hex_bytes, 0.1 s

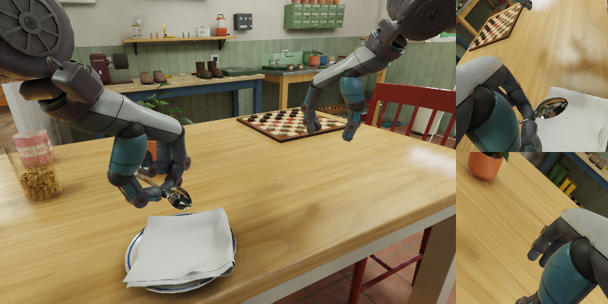R 215 176 540, 0 100 0, -64 -1 77, 60, tips 21 18 154, 30 98 155, 6 98 155. L -108 203 327, 0 100 1, -54 1 -84, 0, tips 24 -47 132, 28 -65 135, 9 -55 81. Camera 302, -2 38 92, 100 4 0

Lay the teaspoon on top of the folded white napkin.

8008008008008008007E48008008008008008008008008008647F589A800800800FFF800800800800800800800800800
